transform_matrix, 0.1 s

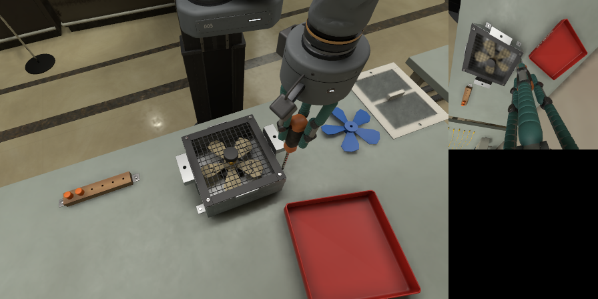R 561 95 282, 0 0 -100, 10 99 0, 31. Base. Camera 807 -63 687, -50 4 -86, 15 99 -4
matrix: -0.995 0.102 -0.002 0.561 0.102 0.995 0.002 0.095 0.002 0.002 -1.000 0.282; gripper: 0.031
base: 0.000 0.000 0.000

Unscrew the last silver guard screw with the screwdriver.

matrix: -0.995 0.099 -0.002 0.560 0.099 0.995 0.002 0.095 0.002 0.001 -1.000 0.282; gripper: 0.022
